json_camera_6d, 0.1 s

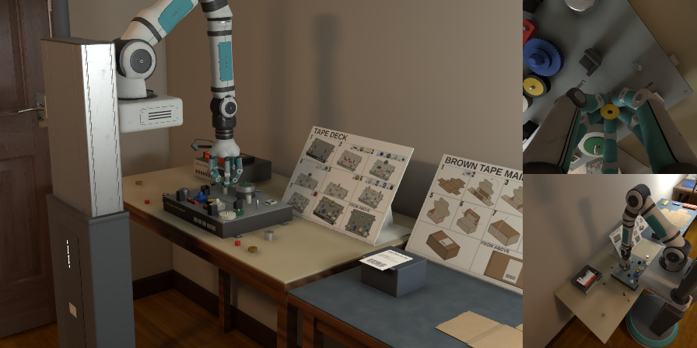R -120 26 2160, 0 96 27, 87 -13 48, 19, tips 0 -18 146, 17 -6 146, 10 14 146, -10 15 146, -17 -5 147. Base. Camera 1484, 0 -96 -26
{"arm": {"position": [-0.120, 0.026, 2.160], "rotation": [-0.498, -0.233, 0.836, 0.867, -0.132, 0.480], "gripper": 0.019, "thumb": [0.000, -0.018, 0.146], "index": [0.017, -0.006, 0.146], "middle": [0.010, 0.014, 0.146], "ring": [-0.010, 0.015, 0.146], "little": [-0.017, -0.005, 0.147]}, "base": [0.000, 0.000, 0.000]}

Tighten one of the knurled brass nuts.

{"arm": {"position": [-0.120, 0.025, 2.160], "rotation": [-0.067, -0.265, 0.962, 0.998, -0.019, 0.065], "gripper": 0.005, "thumb": [0.000, -0.008, 0.141], "index": [0.004, -0.002, 0.139], "middle": [0.003, 0.004, 0.139], "ring": [-0.004, 0.002, 0.139], "little": [-0.002, 0.000, 0.139]}, "base": [0.000, 0.000, 0.000]}
